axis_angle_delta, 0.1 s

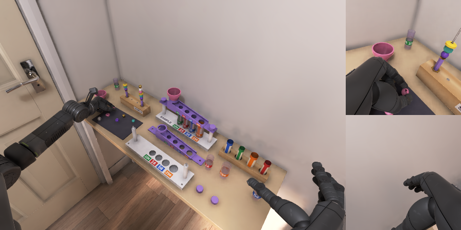R 469 -214 337, 58 76 -29, 81 -53 24, 96, tips 15 -12 123, 21 106 124, 4 106 125, -13 107 122, -28 104 102. L 432 522 24, 72 -14 -68, -19 -98 0, 3, tips 15 -34 125, 16 -60 126, 6 -44 70, -10 -40 62, -21 -40 56. Base. Camera 189 -222 659, 47 56 -68, 77 -64 2

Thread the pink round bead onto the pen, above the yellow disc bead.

right position: 0.0 0.0 0.0; rotation: 0.88 0.48 0.02 0.1
left position: 0.2 0.1 2.1; rotation: 0.82 -0.44 -0.37 0.1; gripper: 0.0; thumb: 0.1 -0.5 -0.1; index: 0.1 0.5 -0.2; middle: 0.0 0.0 -0.2; ring: 0.0 -0.1 -0.1; little: 0.1 -0.1 -0.1
base: 0.0 0.0 0.0
